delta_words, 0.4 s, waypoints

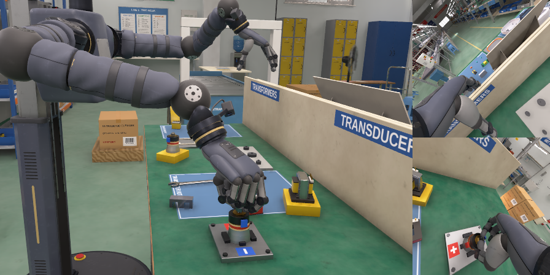R 66 294 622, -1 100 0, 82 1 -58, 2, tips 17 34 106, 18 58 108, 7 45 63, -10 42 56, -22 42 51. L 175 74 1304, 0 100 0, -100 0 2, 96, tips 15 12 123, 21 -106 124, 4 -106 125, -13 -107 122, -28 -104 102. Base. Camera 358, 1 24 97, 100 -2 0

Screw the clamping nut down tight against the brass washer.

R left 2 down 1 near 1 cw 44 close 2t501506497i501492496m500500500r500500500l501499500 L right 0 B500500500
